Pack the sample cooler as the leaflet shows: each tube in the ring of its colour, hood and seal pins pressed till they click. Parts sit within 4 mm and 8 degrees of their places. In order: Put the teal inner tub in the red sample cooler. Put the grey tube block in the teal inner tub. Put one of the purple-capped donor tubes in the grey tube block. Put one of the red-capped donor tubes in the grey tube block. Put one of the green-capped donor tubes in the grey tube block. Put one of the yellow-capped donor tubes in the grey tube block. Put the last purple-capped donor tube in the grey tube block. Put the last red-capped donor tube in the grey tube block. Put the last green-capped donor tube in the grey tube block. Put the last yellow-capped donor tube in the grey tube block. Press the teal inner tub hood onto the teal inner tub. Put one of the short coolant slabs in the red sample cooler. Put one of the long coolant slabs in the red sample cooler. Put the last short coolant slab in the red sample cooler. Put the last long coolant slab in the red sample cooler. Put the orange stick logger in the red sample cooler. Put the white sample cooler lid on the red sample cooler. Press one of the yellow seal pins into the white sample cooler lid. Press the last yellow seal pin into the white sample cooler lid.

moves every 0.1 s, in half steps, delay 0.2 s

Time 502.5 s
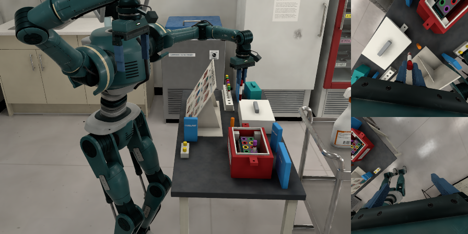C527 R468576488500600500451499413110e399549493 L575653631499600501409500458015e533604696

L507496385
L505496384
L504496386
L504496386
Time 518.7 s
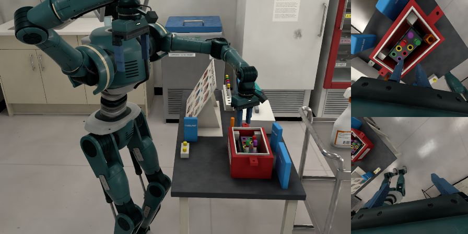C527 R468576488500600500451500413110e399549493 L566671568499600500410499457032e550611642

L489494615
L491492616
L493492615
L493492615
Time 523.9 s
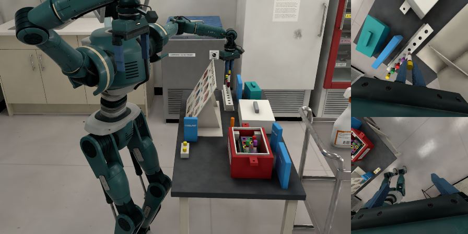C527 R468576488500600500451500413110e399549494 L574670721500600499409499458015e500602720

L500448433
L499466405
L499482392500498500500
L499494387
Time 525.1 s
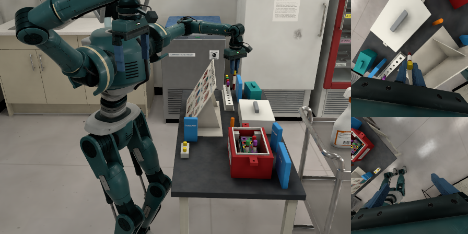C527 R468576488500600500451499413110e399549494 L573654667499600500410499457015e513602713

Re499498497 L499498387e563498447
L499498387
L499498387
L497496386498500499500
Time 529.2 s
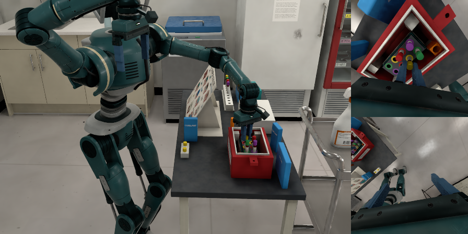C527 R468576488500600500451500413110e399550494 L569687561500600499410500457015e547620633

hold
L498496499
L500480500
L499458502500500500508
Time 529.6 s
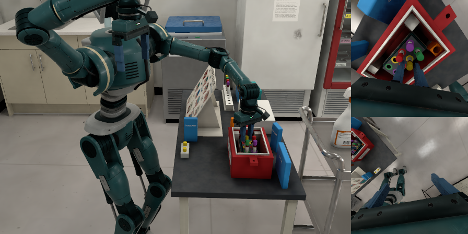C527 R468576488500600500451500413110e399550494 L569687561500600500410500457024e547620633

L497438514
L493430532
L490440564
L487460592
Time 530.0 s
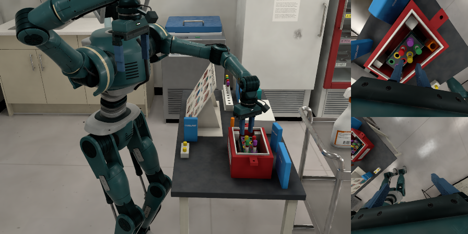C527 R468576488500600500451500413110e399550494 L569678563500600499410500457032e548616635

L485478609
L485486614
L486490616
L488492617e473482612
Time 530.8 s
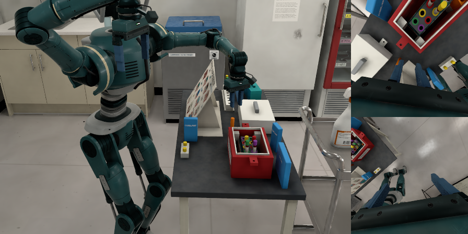C527 R468576488500600500451500413110e399549493 L564667606500600499410500457032e544609676

L495496616
L498498615
L499500616
L502500615
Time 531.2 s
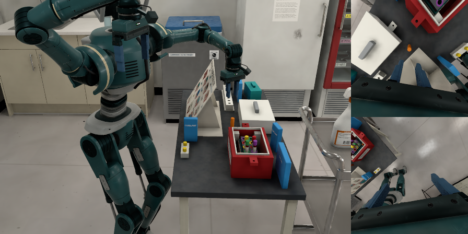C527 R468576488500600500451500413110e399549493 L563666630500600499410499457032e532607696

L502500615
L504500616502500501500
L507500615e436490542
L509500615e441494533
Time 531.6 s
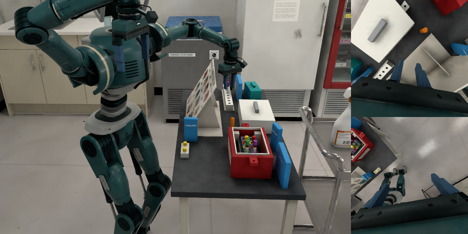C527 R468576488500600500451500413110e399549493 L564666654499600499410499457032e517603711

L509500615e445496528
L511500615
L514500615
L514500615502500501500
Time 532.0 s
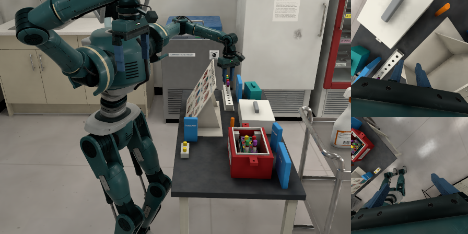C527 R468576488500600500451500413110e399550493 L566666678499600499410499457032e504601718

L514506610
L517516605
L517534600
L518550597
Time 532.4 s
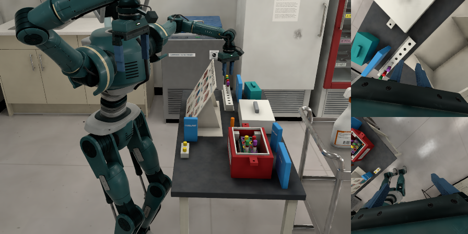C527 R468576488500600500451500413110e399550493 L569667701499600499410499457032e498600720

L519558595
L519560590
L515564568
L511570541
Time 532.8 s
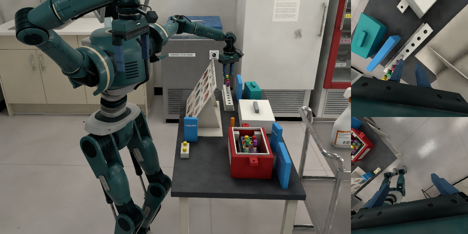C527 R468576488500600500451500413110e399550493 L574678722499600499410499457032e501600719

L505562516500502500500
L503550504
L501528498
hold
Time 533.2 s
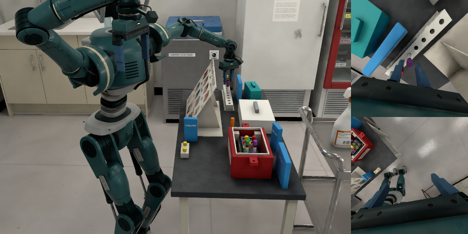C527 R469576488500600500451500413110e399550493 L575691730499600499409499458032e508603716

hold
L500500500
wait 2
L500500500500500500493
hold
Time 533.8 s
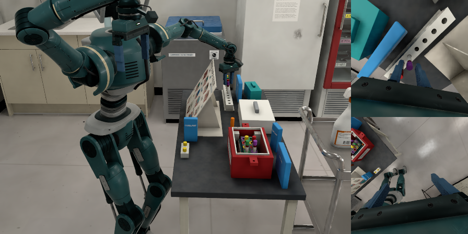C527 R468576488500600500451500413110e399550493 L575693729499600499409499458032e510604715

L500500500500500500493
L500500500500500500493
hold
L500500500500500500493
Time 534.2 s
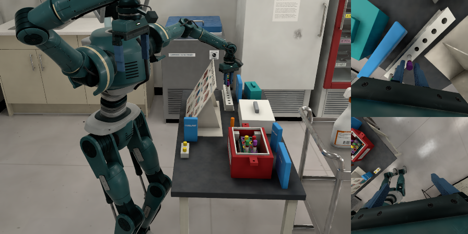C527 R468576488500600500451500413110e399550493 L575693729499600499409499458020e510604715

hold
hold
L500498500500500500494
L500482500
L500462500
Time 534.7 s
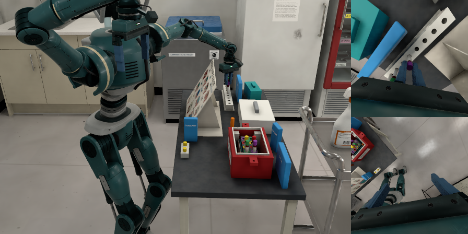C527 R468576488500600500451500413110e399550493 L575693729499600499409499458015e510604715

L500444500
L498434499e472494515
L497430501e473496513
L500430500e479498510
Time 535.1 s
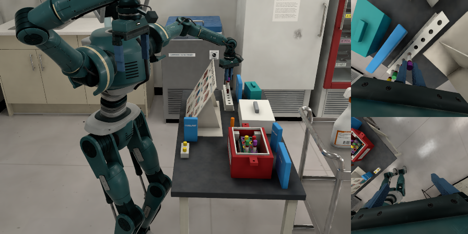C527 R468576488500600500451500413110e399550493 L576684729499600500409499458015e507602717

L500430500
L499430497
L498430490
L499430475
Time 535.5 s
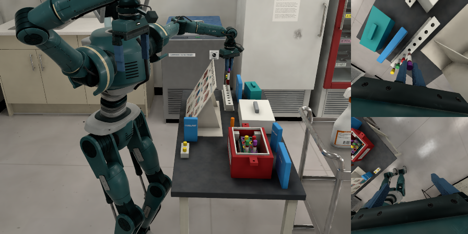C527 R468576488500600500451500413110e399550493 L575669730499600500409499458015e502602719

L499442444
L500460412
L499480392
L498494385e510506498
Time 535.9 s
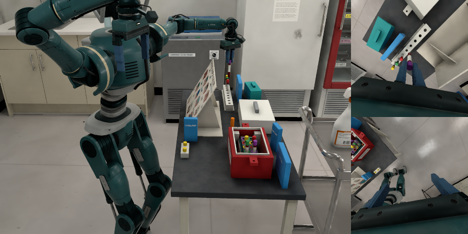C527 R468576488500600500451499413110e399550493 L575656721500600500409499458015e500600720

L499502383e519510494
L501504384
L499504383500498500500
L499504383
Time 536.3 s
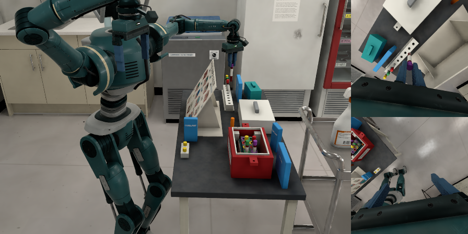C527 R468576488500600500451499413110e399549493 L574655698499600500409499458015e501601719

L499502383
L498504385
L498504385
L499502383
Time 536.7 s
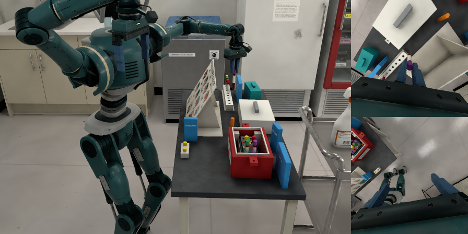C527 R468576488500600500451499413110e399549493 L574655673499600500410500457015e510602715

L499502383
L498504385498500499500
L498504385e562506444
L499502383e562502435
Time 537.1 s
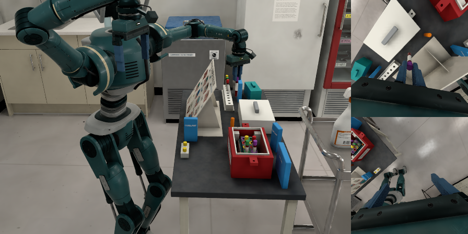C527 R468576488500600500451499413110e399549493 L573656649499600500410499457015e522604707

L501500384
L498502385
L498504385
L498504385
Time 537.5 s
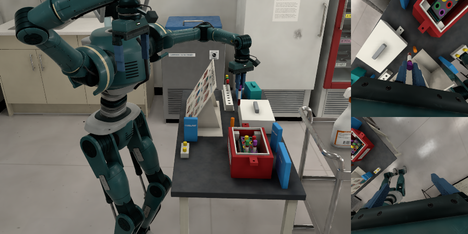C527 R468576488500600500451499413110e399549493 L573657625499600500410499457015e535605693

L499502383
L499502383
L498508385e528502400
L497518391e520502403
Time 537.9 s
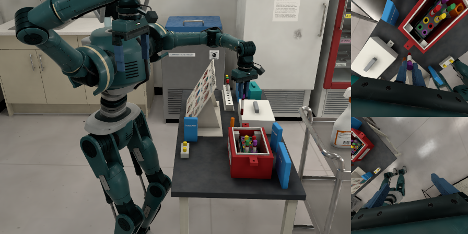C527 R468576488500600500451499413110e399549493 L572657600499600500410499457015e545607674

L498536411
L499554439
L502558470
L500548491
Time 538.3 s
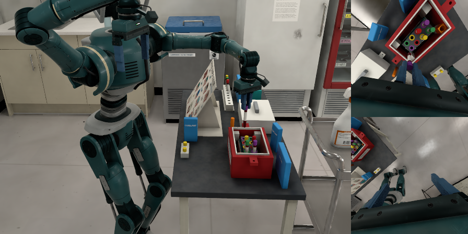C527 R468576488500600500451500413110e399549493 L571663580499600500410500457015e550608654

L500528500
L500510500
hold
hold
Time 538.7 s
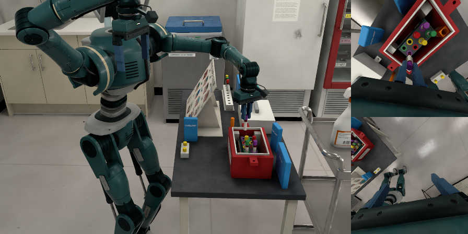C527 R468576488500600500451500413110e399549493 L571671577500600500410500457015e550612650

L499500502
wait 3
L499510502
L498520504499500502500
L498530504
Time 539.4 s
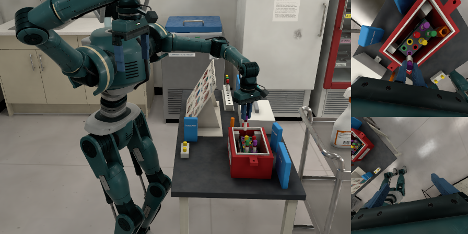C527 R468576488500600500451500413110e399549493 L571671577500600500410500457015e550613650

L501534503
L500544500
L500554500
L499550497
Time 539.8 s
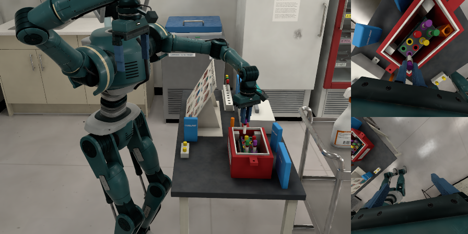C527 R468576488500600500451500413110e399549493 L571676578499600499410499457015e549615651

L501538498
L500520500
hold
hold
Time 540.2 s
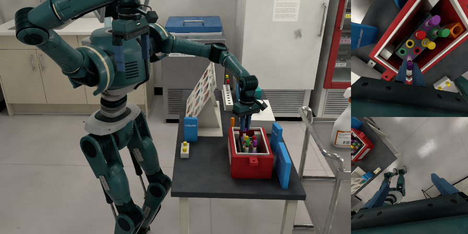C527 R469576488500600500451500413110e399549493 L571686578499600500410499457015e549619649

L500502500
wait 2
L500502500500500500510
L500502500500500500509
hold
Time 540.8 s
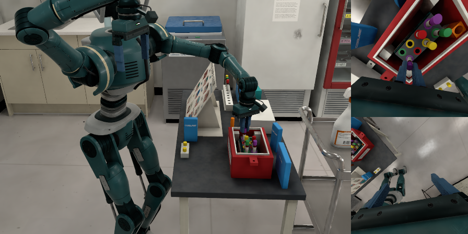C527 R468576488500600500451500413110e399549493 L571687578499600499410499457015e549620649

hold
L500488500
L500468500
L500452500
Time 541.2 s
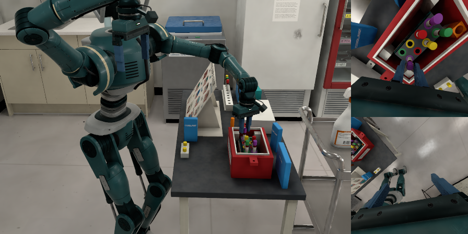C527 R468576488500600500451500413110e399549493 L571687578499600499410499457024e549620649

L498448499
L500460500
L500480500
hold
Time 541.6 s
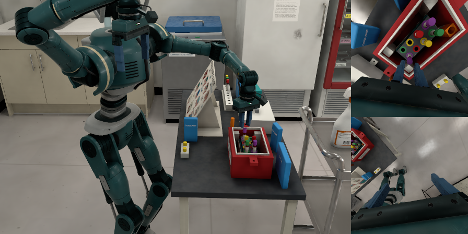C527 R468576488500600500451500413110e399549493 L571679578499600499410499457024e549616650

hold
B499501500
B495505494
B488513484
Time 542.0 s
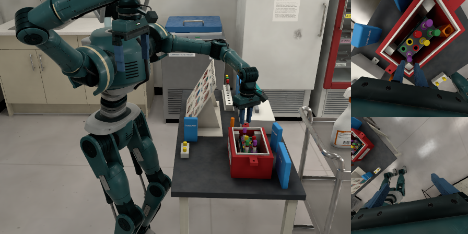C527 R468576488500600500451500413110e399549493 L571676578499600499410499457024e549615650

L499500502 B481521473
B475528465
B473531461
B473530462
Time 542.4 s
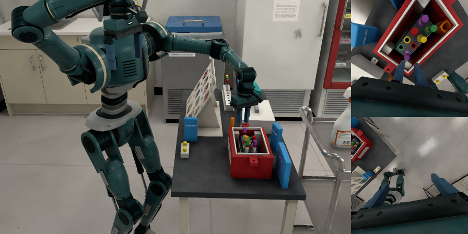C527 R460576494500600500446500416110e393549501 L567676578499600500408499462024e550615652

B477525468
B484518477
B493509489
hold
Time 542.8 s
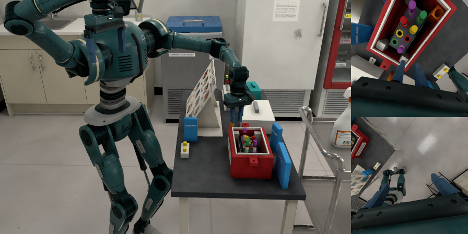C527 R446576508500600500438499422110e379549522 L561676581499600500404499472024e551615655

hold
hold
hold
hold
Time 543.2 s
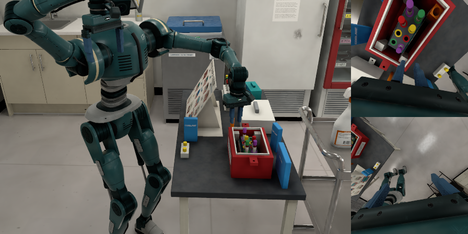C527 R445576509500600500437500422110e377549526 L561677580499600500404499473024e552615656

hold
hold
hold
L500480504500500500508
L498458513
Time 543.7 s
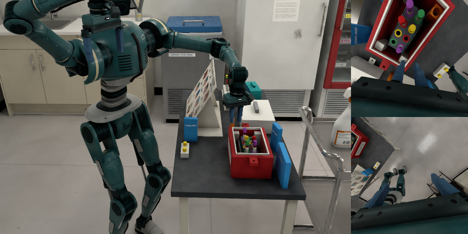C527 R445576509500600500437500422110e377549526 L560676581499600500404499473024e551615656

L495446540
L492450574
L491460598500498500500
L491470610
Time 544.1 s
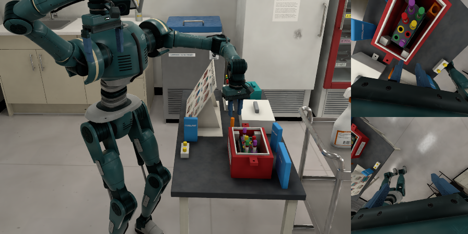C527 R445576509500600500437500422110e377549526 L560668586499600500404499473032e552612660

L491476614500496500500
L493476615502496501500
L493478615502496501500
L496478614502496501500
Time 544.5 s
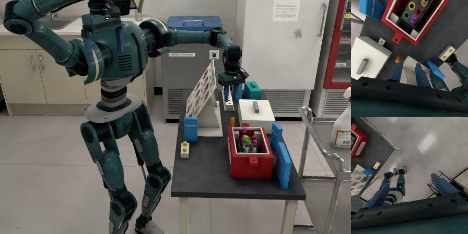C527 R445576509500600500437500422110e377549526 L558662609500600499404499470032e551609682

L498478615502496501500
L501480617502496501500
L504486616
L504494616502496501500
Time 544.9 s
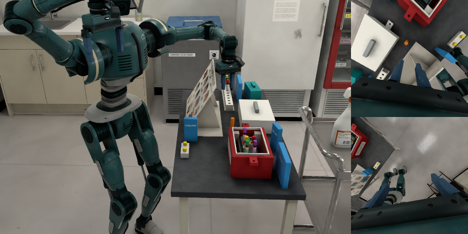C527 R445576509500600500437500422110e377549526 L558657633500600500405500468032e543606704

L506500617500496500500
L508504616500496500500
L511510615502496501500
L512516614502496501500e426488550
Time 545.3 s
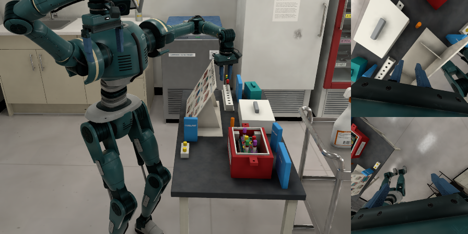C527 R445576509500600500437500422110e377549526 L559656657500600499406499465032e527602723

L514518615502496501500e426494543
L516518615501496498500
L518518615501496498500
L519518613502494501500
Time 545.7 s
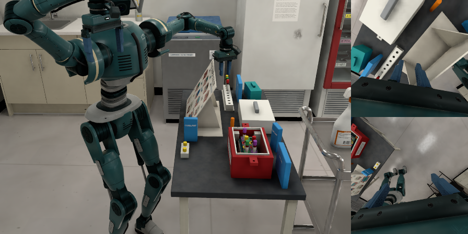C527 R445576509500600500437500422110e377549526 L562659681499600500407499463032e511600734

L522518612
L522520612500496500500e473500509
L524518613501496498500e479502507
L525520609501496498500e489504504
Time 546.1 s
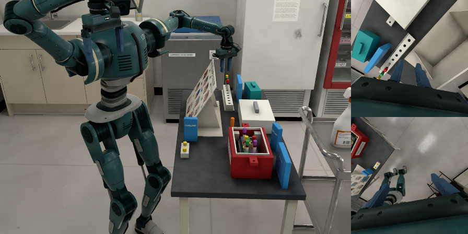C527 R445576509500600500437500422110e377549526 L567663704499600500408499460032e501597738

L525536598e507506499
L523556583
L523568574
L520570566502498501500
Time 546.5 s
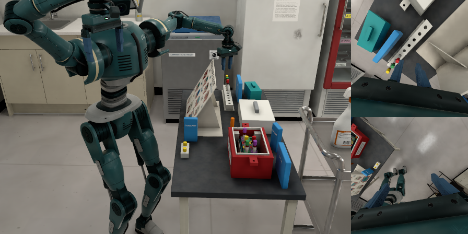C527 R445576509500600500437500422110e377549526 L572669726500600499409499458032e498598739

L515560546
L510544525
L504524509501500498500
hold
